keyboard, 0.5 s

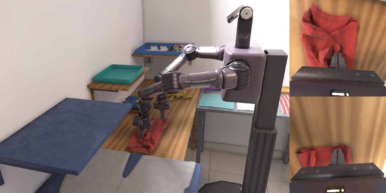R 103 813 1546, 6 100 -1, 95 -6 -30, 2. L -47 806 1295, -13 99 4, -95 -13 29, 2. Base. Camera 1624, -1 39 92, 100 3 0

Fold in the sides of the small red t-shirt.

R> a4 f1 w1 k1 x2 L> a5 r4 s3 j1 x2
